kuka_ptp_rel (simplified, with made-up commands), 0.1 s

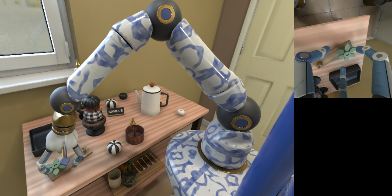R joints -35 41 27 98 -35 32 30, 387 450 821, 17 22 -96, 61 74 28, 75, tips 0 -46 146, 39 23 146, -39 22 146. Torso joints 468. Base. Camera -49 442 1258, 68 -56 -47, -62 -78 4

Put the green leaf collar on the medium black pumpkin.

PTP_REL {A1 -0.36, A2 0.80, A3 -0.58, A4 0.10, A5 -0.52, A6 -0.92, A7 0.21}
